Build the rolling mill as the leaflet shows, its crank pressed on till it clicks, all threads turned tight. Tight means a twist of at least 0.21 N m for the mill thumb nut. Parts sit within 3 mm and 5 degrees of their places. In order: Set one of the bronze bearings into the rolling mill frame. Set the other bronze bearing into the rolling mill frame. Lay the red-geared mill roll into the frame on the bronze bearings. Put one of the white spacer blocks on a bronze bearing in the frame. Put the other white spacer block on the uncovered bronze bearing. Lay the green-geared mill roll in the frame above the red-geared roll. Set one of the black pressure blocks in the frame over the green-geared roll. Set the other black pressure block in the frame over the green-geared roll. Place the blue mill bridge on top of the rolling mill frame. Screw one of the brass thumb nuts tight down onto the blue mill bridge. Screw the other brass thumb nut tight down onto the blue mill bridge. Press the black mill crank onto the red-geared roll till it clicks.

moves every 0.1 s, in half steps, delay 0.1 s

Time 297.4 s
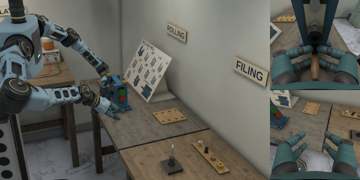C526 R475674558561564546560500420047t519469631i519532631m481531631r481469631e397612476 L462710678532537413406501466006t519511608i519489608m481486609r481514609e397631709

hold
L499498496
hold
hold
hold
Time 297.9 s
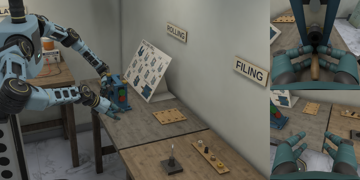C526 R475674558561564546560500420047t519469631i519532631m481531631r481469631e397612476 L462710677532537413406501466006t519511608i519489608m481486609r481514608e397631709

L500498497t500495497i500510492m500515488r500484486
L501498493t500492495i500514489m500518485r500481482
L503498489m500518484
L503498486i500514488
L503498483
L504498484
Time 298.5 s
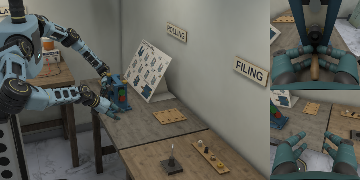C526 R475674558561564546560500420047t519469631i519532631m481531631r481469631e397612476 L463710676532537413406501466006t519511608i519489608m481486608r481514608e397631709

L503498483
L504498479
L507498476
L507498473
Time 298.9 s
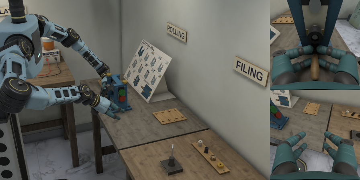C526 R475674559561564546560500420047t519469631i519532631m481531631r481469631e397612476 L463710675533536413406501465006t519511607i519489607m481486608r481514608e397631709

L509496472
L510496468e514492497
L511496463t500490493m500518485r500483486
L513496459
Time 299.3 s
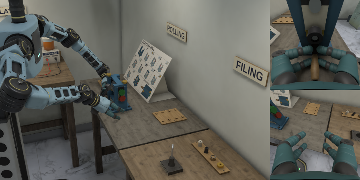C526 R475674559561564546560500420047t519469631i519532631m481531631r481469631e397612476 L463710675533536413406501465006t519511606i519488606m481486608r481513607e398631709

L514496455
L500496494 B500500500
hold
hold
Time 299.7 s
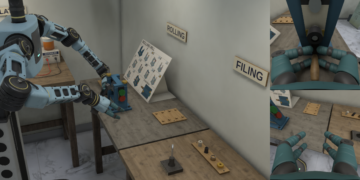C526 R475674559561564546560500420047t519469631i519532631m481531631r481469631e397612476 L463710675533536413406501465006t519511606i519488606m481486608r481513607e398631709

hold
hold
L501496490
L500496494
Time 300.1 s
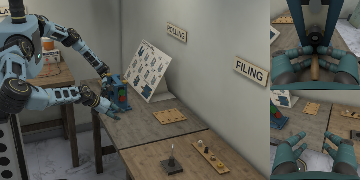C526 R475674558561564546560500420047t519469631i519532631m481531631r481469631e397612476 L464710675533537413406501465006t519511606i519488606m481486608r481514608e398631709

L497496503
L496496507
hold
L494496506
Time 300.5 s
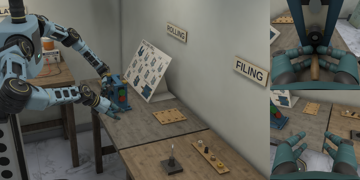C526 R475674558561564546560500420047t519469631i519532631m481531631r481469631e397612476 L463710675532537413406501465006t519511607i519489607m481486608r481514608e398631709

Lt500490492i500515487m500518486
L496496504
hold
hold
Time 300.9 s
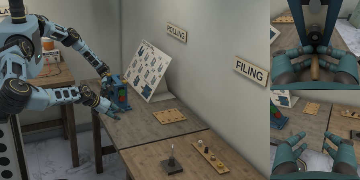C526 R475674558561564546560500420047t519469631i519532631m481531631r481469631e397612476 L463710676533537413406501465006t519511607i519489607m481486608r481514608e398631709

L497498500
hold
hold
hold
L497498500
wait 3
Lt500493494i500511491m500513491r500487491
Lt500498499i500503498m500504498r500496498
Lt500501500i500499500m500499500r500501500
Lt500504500i500496500m500497500r500503500
Lt500507500i500494500m500495499r500505499
Lt500514503i500487503m500487502r500513502
Li500488503
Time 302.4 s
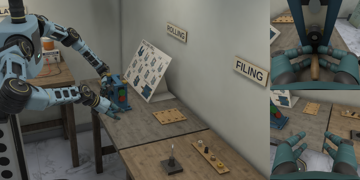C526 R475674558561564546560500420047t519469631i519532631m481531631r481469631e397612476 L463710676532537413406501465015t519516607i519485607m481482608r481518608e398631709

Li500491503m500493502r500507502
hold
hold
hold
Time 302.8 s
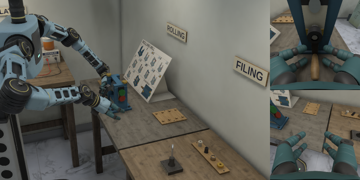C526 R475674558561564546560500420047t519469631i519532631m481531631r481469631e397612476 L463710676532537413406501465035t519526610i519474610m481474611r481526610e398631709

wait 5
L497496506
L487486527
L479474555
L469460585503496503500
L463448607507494504500
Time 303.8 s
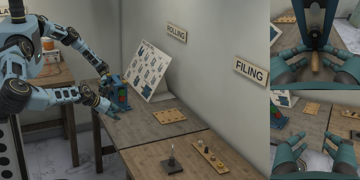C526 R475674558561564546560500420047t519469631i519532631m481531631r481469631e397612476 L461707682533538413406501465035t519526610i519474610m481474611r481526610e396628712

L463436619513488507500
L467428623516484510500
L474420622520480511500
L480416622520478511500
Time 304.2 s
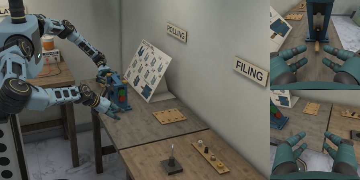C526 R475674558561564546560500420047t519469631i519532631m481531631r481469631e397612476 L456697701537546419409499458035t519526610i519474610m481474611r481526610e387618720

L485412622520478511500
L487412620520478511500
L490412617520478511500
L490418609520480511500
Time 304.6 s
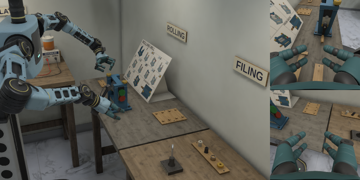C526 R475674558561564546560500420047t519469631i519532631m481531631r481469631e397612476 L454684721543557430415499447035t519526610i519474610m481474611r481526610e378608725

L491430590516482510500
L493448569511486509500
L494468542
hold
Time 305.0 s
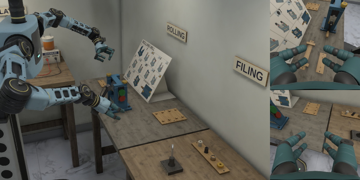C526 R475674558561564546560500420047t519469631i519532631m481531631r481469631e397612476 L453675733546564438420499440035t519526610i519474610m481474611r481526610e374605726

L499492507
hold
L499496499501500499500
hold
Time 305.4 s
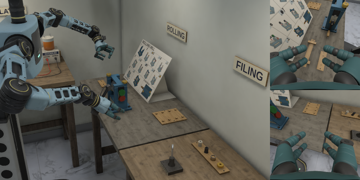C526 R475674558561564546560500420047t519469631i519532631m481531631r481469631e397612476 L453674734546564439420499440035t519526610i519474610m481474611r481526610e374605726

hold
hold
hold
hold
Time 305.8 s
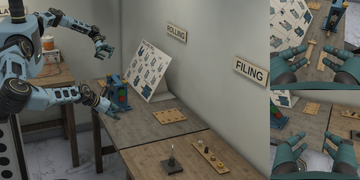C526 R475674558561564546560500420047t519469631i519532631m481531631r481469631e397612476 L453674734546564439420500440035t519526610i519474610m481474611r481526610e373604726

hold
hold
hold
hold
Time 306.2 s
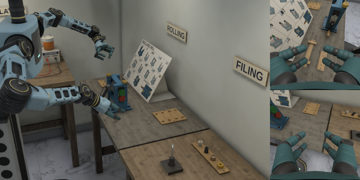C526 R475674558561564546560500420047t519469631i519532631m481531631r481469631e397612476 L453674734546564439420500440035t519526610i519474610m481474611r481526610e373604726

hold
hold
hold
hold
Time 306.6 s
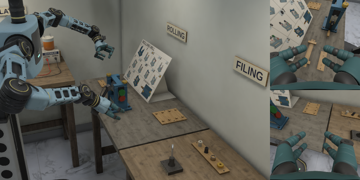C526 R475674558561564546560500420047t519469631i519532631m481531631r481469631e397612476 L453674734546564439420500440035t519526610i519474610m481474611r481526610e373604726

done
